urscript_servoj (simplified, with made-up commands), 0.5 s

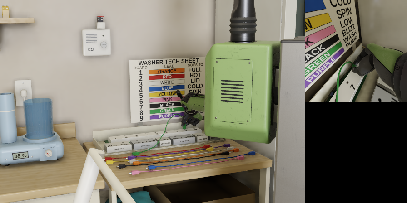R joints 37 47 36 -47 109, 533 -742 63, 62 -22 -75, -41 -91 -7, 0, tips 16 37 124, 17 58 124, 6 45 63, -10 43 56. Torso joints 723. Base. Camera -249 1024 542, 47 -86 -19, -88 -47 -1
servoj([0.6486, 0.8279, 0.6296, -0.8221, 1.8972])
rq_move(255)
set_thumb([0.016, 0.037, 0.124])
set_index([0.017, 0.058, 0.124])
set_middle([0.006, 0.045, 0.063])
set_ring([-0.010, 0.043, 0.056])
set_torso([0.723])
set_base([0.000, 0.000, 0.0000])

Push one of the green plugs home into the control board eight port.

servoj([0.6203, 0.8232, 0.6559, -0.8416, 1.9116])
set_thumb([0.019, 0.068, 0.108])
set_index([0.022, 0.028, 0.108])
set_ring([-0.010, 0.042, 0.056])
set_base([0.000, 0.000, -0.0003])
